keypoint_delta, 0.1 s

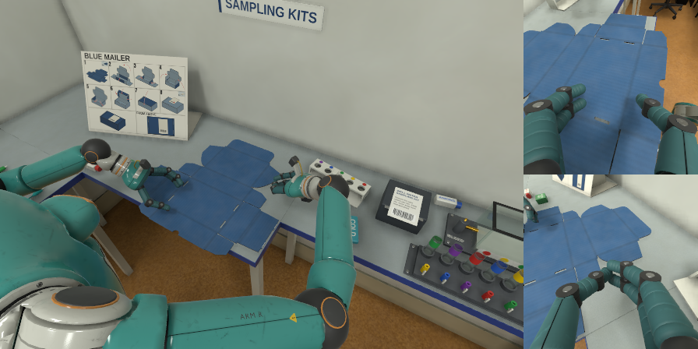R 40 648 584, -51 58 63, 79 2 61, 0, tips 0 -6 145, 12 3 146, -12 3 146. L -284 677 566, 75 66 -11, -24 11 -96, 71, tips 0 45 146, 12 -43 147, -12 -43 146. Base. Camera 724, -1 72 69, 100 1 0

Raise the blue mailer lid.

R503501501504494508504494507t500500499i500499499m500499499 L513511463502497495505495503t500500500i500500500m500500500 B500500500
